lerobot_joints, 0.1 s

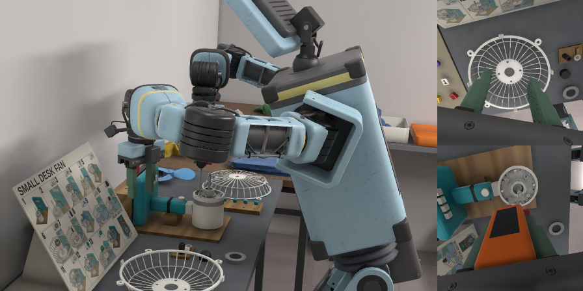R joints 125 24 -90 118 -76 89 2, 365 -53 257, 0 -1 -100, -100 -4 0, 42. L joints 129 60 -103 116 99 -89 29, 434 292 232, 0 0 -100, -43 -90 0, 48. Torso joints 452. Base. Camera -2 1669 734, 18 -95 -26, -98 -19 5
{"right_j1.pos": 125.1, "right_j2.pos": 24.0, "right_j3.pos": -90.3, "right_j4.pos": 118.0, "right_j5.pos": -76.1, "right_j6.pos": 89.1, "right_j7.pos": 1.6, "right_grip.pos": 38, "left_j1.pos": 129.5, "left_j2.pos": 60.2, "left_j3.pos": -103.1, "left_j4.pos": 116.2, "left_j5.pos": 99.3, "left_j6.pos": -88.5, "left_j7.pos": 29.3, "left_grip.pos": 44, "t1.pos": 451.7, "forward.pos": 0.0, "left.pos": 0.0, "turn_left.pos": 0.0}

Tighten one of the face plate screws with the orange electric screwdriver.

{"right_j1.pos": 126.5, "right_j2.pos": 23.3, "right_j3.pos": -89.0, "right_j4.pos": 117.4, "right_j5.pos": -74.0, "right_j6.pos": 90.1, "right_j7.pos": 3.0, "right_grip.pos": 23, "left_j1.pos": 129.3, "left_j2.pos": 60.2, "left_j3.pos": -103.2, "left_j4.pos": 116.2, "left_j5.pos": 99.2, "left_j6.pos": -88.4, "left_j7.pos": 29.2, "left_grip.pos": 44, "t1.pos": 452.2, "forward.pos": 0.0, "left.pos": 0.0, "turn_left.pos": 0.0}
